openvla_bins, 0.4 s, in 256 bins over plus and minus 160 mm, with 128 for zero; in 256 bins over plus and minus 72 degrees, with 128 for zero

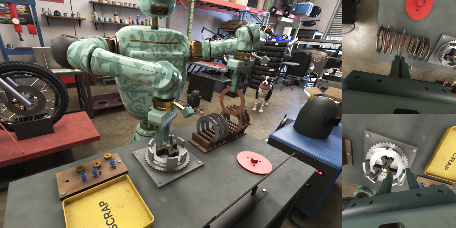R -28 87 561, -6 89 44, -41 38 -83, 36. L 273 -108 734, -7 90 44, -81 20 -55, 4. Base. Camera 1304, 6 -90 -43

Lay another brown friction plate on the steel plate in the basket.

133 98 115 136 133 118 83 95 109 91 116 120 142 0 128 128 128
